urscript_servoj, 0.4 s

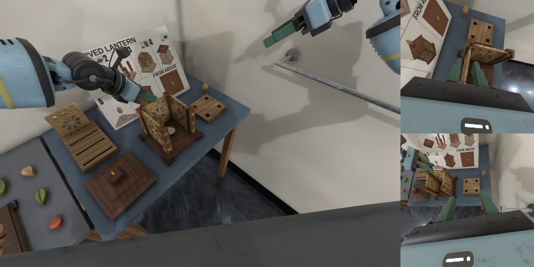R joints 93 46 -37 91 -93 85 -13, 605 -256 364, 45 55 -70, 76 -64 -1, 55. L joints 126 34 -119 89 -76 27 -2, 635 107 183, 43 -52 -74, -77 -64 0, 26. Torso joints 445. Base. Head -7 52. Camera 166 -9 551, 61 -7 -79, -12 -99 0
servoj([1.6291, 0.8047, -0.6413, 1.5872, -1.6299, 1.4787, -0.2218]) # right
rq_move(126) # right
servoj([2.2041, 0.5963, -2.0794, 1.5569, -1.3240, 0.4789, -0.0278]) # left
rq_move(195) # left
set_torso([0.445])
set_base([0.000, 0.000, 0.0000])
set_head([-0.1215, 0.9077])

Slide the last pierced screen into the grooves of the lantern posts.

servoj([2.1969, 0.7769, -2.0046, 1.5873, -1.2345, 0.5827, -0.2313]) # left
rq_move(172) # left
set_base([0.000, 0.000, 0.0002])
